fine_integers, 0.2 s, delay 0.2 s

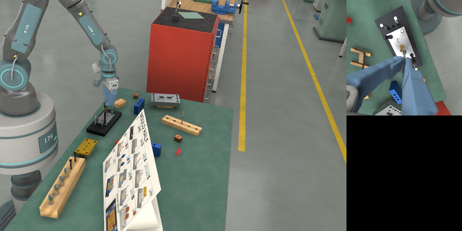R 376 183 99, 0 1 -100, -74 67 1, 4. Base. Camera 906 -1093 924, -14 83 -53, 97 23 11
37558,18293,9944,12737,-28702,-111,428,0,0,0

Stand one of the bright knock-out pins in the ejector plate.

37502,18263,9743,12738,-28700,-115,0,6,5,1
